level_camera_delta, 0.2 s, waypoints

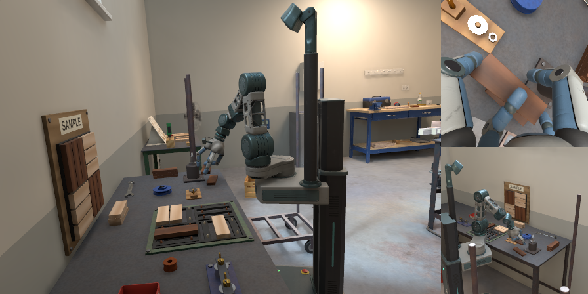R -93 374 1432, -46 89 0, 0 0 100, 140, tips 0 -80 156, 41 0 158, 0 79 156, 13 0 136. Base. Camera 467, -1 19 98, 100 6 0

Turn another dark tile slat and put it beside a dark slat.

R480479455500483500485t500506501i500500500m500492501r500500500
